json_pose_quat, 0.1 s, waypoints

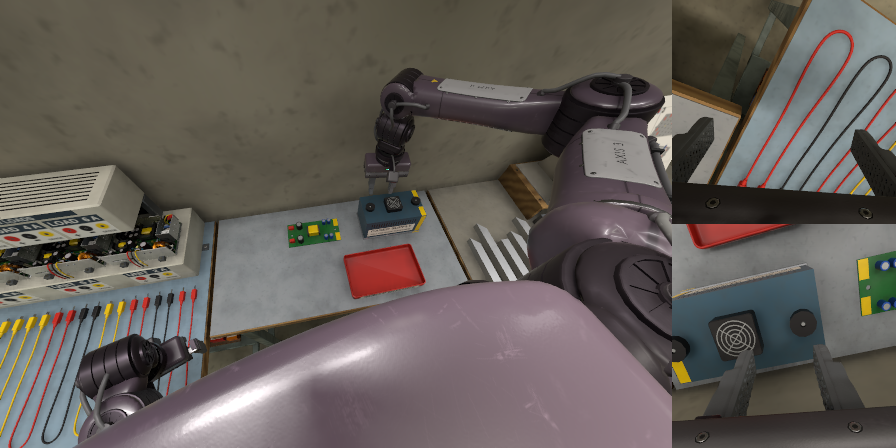R 498 -327 194, 0 0 -100, 35 94 -1, 46. L 280 292 130, 10 15 -98, -18 97 13, 110. Base. Camera 124 -23 747, 48 -21 -85, -39 -92 1
{"right": {"position": [0.498, -0.327, 0.194], "rotation": [0.001, -0.180, -0.984, 0.003], "gripper": 0.046}, "left": {"position": [0.280, 0.292, 0.130], "rotation": [0.057, -0.087, 0.992, 0.071], "gripper": 0.110}, "base": [0.000, 0.000, 0.000]}

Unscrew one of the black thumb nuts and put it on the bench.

{"right": {"position": [0.496, -0.329, 0.196], "rotation": [0.000, -0.180, -0.984, 0.000], "gripper": 0.045}, "left": {"position": [0.278, 0.291, 0.132], "rotation": [0.059, -0.087, 0.992, 0.072]}, "base": [0.009, 0.010, 0.015]}
